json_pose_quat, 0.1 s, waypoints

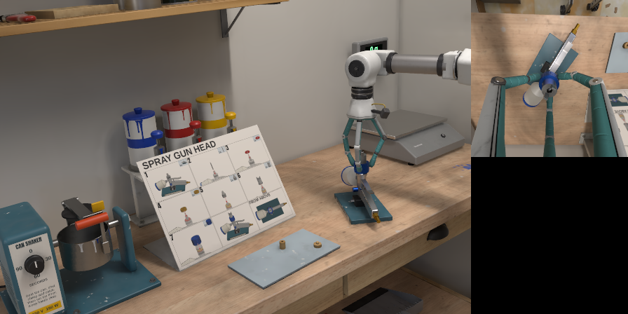R 647 -398 1024, 1 1 -100, 60 80 1, 44, tips 0 -29 199, 24 13 200, -24 14 200. Base. Camera -165 798 1569, 71 -62 -33, -68 -73 -8
{"arm": {"position": [0.647, -0.398, 1.024], "rotation": [0.004, 0.315, 0.949, 0.005], "gripper": 0.044, "thumb": [0.000, -0.029, 0.199], "index": [0.024, 0.013, 0.200], "middle": [-0.024, 0.014, 0.200]}, "base": [0.000, 0.000, 0.000]}

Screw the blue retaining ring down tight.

{"arm": {"position": [0.647, -0.399, 1.025], "rotation": [0.006, -0.074, 0.997, 0.004], "gripper": 0.048, "thumb": [0.000, -0.031, 0.199], "index": [0.028, 0.015, 0.200], "middle": [-0.026, 0.016, 0.200]}, "base": [0.000, -0.001, 0.000]}
